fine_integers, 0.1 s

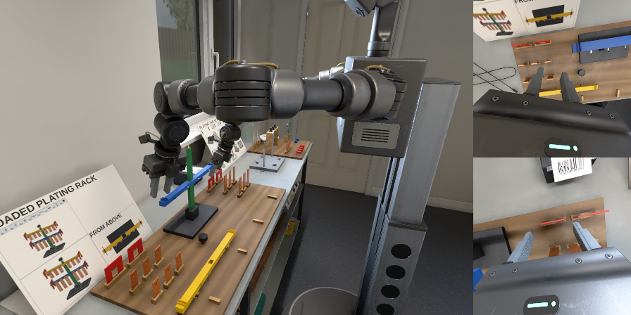R 652 -116 121, 37 -3 -93, -5 -100 1, 78. L 616 399 275, 28 -5 -96, -42 -90 -7, 34. Base. Camera 195 1021 654, 28 -89 -36, -95 -30 1
65157,-11617,12146,30669,-798,5899,7800,61579,39915,27517,-30212,6888,-4558,3361,0,0,0

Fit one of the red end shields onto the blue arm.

65317,-11685,11854,30696,-1234,5987,7800,61562,39927,27533,-30213,6887,-4562,3414,1,0,1
